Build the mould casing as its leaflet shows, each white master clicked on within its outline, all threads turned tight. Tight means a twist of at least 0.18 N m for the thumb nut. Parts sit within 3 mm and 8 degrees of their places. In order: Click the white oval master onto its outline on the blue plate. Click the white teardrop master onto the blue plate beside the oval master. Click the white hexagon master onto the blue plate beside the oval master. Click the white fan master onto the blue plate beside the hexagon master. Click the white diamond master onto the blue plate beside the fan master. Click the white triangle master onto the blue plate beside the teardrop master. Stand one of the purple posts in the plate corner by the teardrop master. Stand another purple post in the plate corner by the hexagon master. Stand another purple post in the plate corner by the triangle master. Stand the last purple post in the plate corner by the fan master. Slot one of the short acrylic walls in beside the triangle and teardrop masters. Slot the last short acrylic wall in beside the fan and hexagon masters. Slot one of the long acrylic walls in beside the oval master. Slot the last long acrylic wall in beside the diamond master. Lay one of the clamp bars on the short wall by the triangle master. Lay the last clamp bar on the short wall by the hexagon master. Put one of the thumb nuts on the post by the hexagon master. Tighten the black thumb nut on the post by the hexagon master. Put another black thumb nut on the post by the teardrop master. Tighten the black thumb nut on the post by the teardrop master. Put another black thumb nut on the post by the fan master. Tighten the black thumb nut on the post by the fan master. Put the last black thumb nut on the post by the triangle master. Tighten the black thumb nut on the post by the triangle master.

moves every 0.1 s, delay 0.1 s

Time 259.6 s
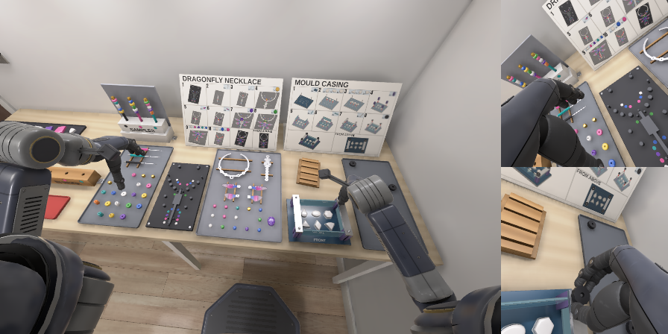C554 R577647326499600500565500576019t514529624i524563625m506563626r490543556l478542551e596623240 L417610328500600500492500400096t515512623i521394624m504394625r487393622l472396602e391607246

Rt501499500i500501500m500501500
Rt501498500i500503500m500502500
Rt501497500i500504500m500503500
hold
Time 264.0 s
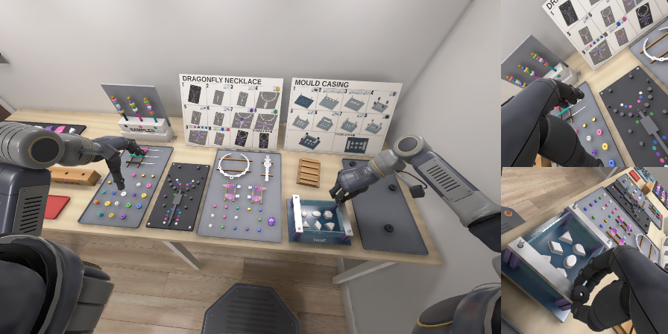C554 R578647326500600500400500497019t515530624i524564626m506563625r491540559l479539554e619589259 L417610328500600499492499400096t515512623i521394624m504394625r487393622l472396602e391607246

R500499498500553500500e503510451
R500499498500551500500
R500500498500548500500m500495498r499501499l500501499e492517464
R499500498501546500500e485525471
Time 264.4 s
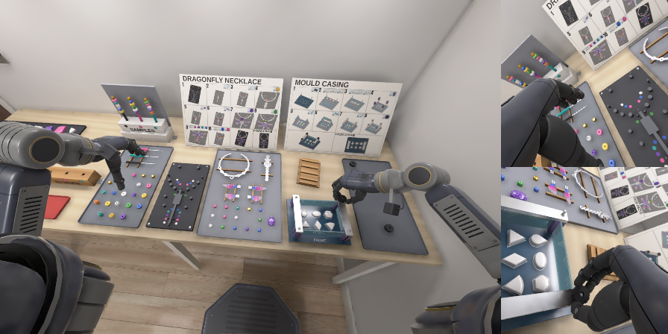C554 R578647325501600499428501569019t515530624i524563626m506563625r491541557l479540552e621594238 L417610328500600499492499400096t515512623i521394624m504394625r487393622l472396602e391607246

R499499498501545500500
R499499499500546500500r500502499l500501499
R498500499500548500500
R499499500500550500500
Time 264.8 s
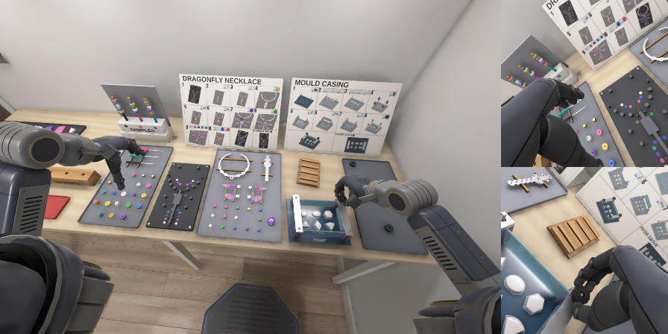C554 R577647326500600500489500599019t514530624i524563626m506564625r490542556l478542551e614605229 L417610328500600499492499400096t515512623i521394624m504394625r487393622l472396602e391607246

R499499500500552500500
R499499500500553500500
R499499500499553500500i499494498e465523543
R499500499499540499500t502506498i499497499m500498499
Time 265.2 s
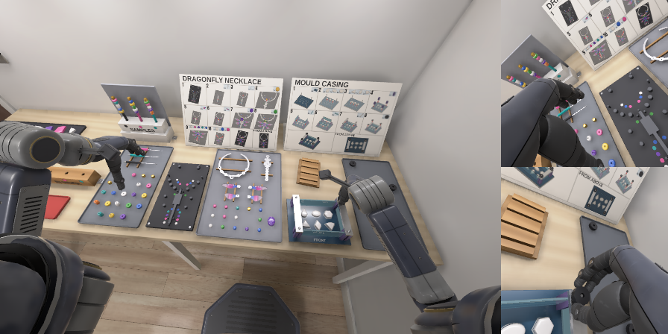C554 R577647326499600501555500584019t513529624i524562626m506563625r490543556l478542550e597622237 L417610328500600499492500400096t515512623i521394624m504394625r487393622l472396602e391607246

R499500498499518499500t501500500i500501500m500501500
Rt501498500i500503500m500501500
Rt501497500i500504500m500502500
Rt500496500i500504500m500503500
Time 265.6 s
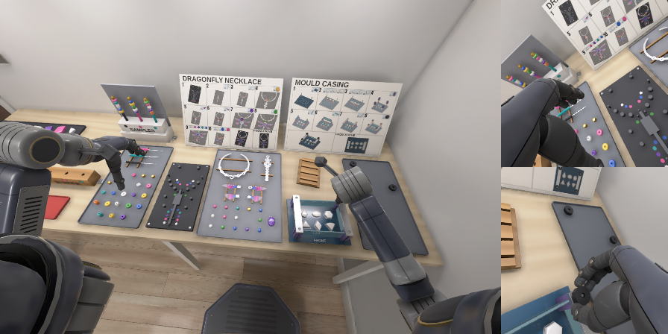C554 R577647326500600501581500559023t514528624i524564625m506566626r490543556l478542550e591625245 L417610328500600499492499400096t515512623i521394624m504394625r487393622l472396602e391607246

Rt500498500
Rt500499500
R500500499500486500500i500502500r500498504l500498504
R501499499500464500500t501500501r500499504l500499503e519491470
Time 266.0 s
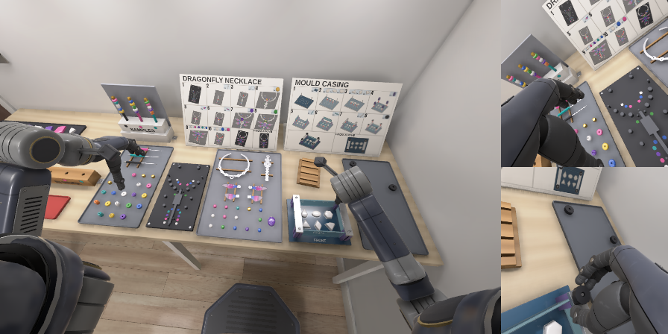C554 R577647326500600500579500562028t514525624i524567626m506568626r490543556l478542551e592625245 L417610328500600499492499400096t515512623i521394624m504394625r487393622l472396602e391607246

R501499498500451500500r500498507l501498506e531481462
R501499497501447500500t501500500r500499504l501499502
R501500498501447500500r500500504l500500502
R501500499500448501500r500500502l500500502
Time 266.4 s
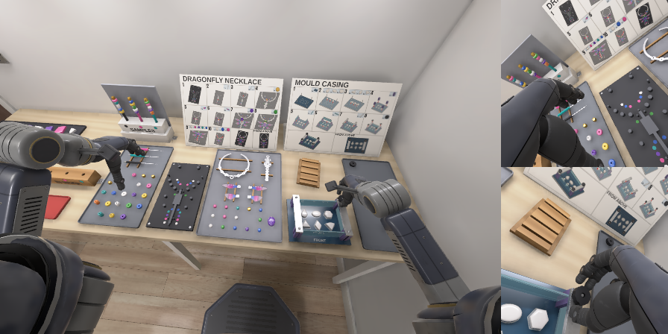C554 R577647326501600500518500598029t515525625i524569626m506568626r490541562l479540556e603618232 L417610328500600500492500400096t515512623i521394624m504394625r487393622l472396602e391607246

R501500499500450501500m501500500r500500502
R502499500501454501500r500500502
R502499500501455501500r500500502l500500502
R501498500501454501500r500499501
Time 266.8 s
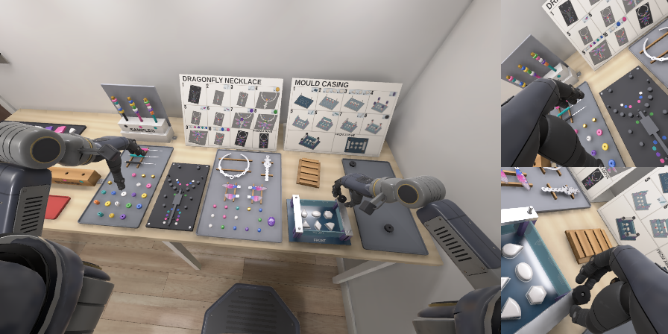C554 R578647325501600499447501585029t515525624i524569626m507568626r490541565l478540558e618600231 L417611328500600499492499400096t515512623i521394624m504394625r487393622l472396602e391607246

R500498500501452501500
R500499500500449500500
R500499501500447500500l501499500
R500499501500447500500e495484554
